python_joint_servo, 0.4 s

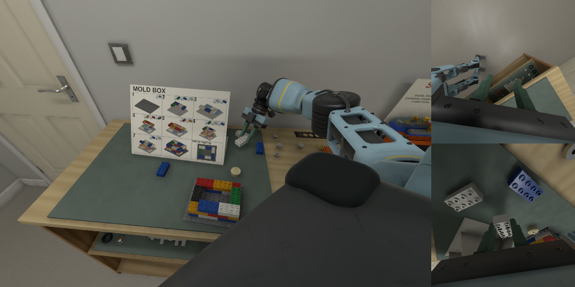R joints 94 55 -98 41 -54 83 -113, 521 -516 72, 0 47 -88, -100 -3 -1, 30. L joints 123 69 -82 122 109 -107 -37, 358 327 323, 0 0 -100, 100 -6 0, 46. Torso joints 482. Base. Head -37 42. Camera 126 -50 570, 59 -45 -67, -60 -80 0
right.servo_j([1.649, 0.961, -1.703, 0.711, -0.945, 1.448, -1.965])
right.gripper.move(0.030)
left.servo_j([2.152, 1.201, -1.424, 2.124, 1.898, -1.874, -0.646])
left.gripper.move(0.046)
torso.move(0.482)
base.move(0.000, 0.000, 0.000)
head.move(-0.644, 0.734)

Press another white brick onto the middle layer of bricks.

right.servo_j([1.747, 1.120, -1.701, 1.198, -1.039, 1.430, -1.802])
right.gripper.move(0.001)
head.move(-0.642, 0.734)
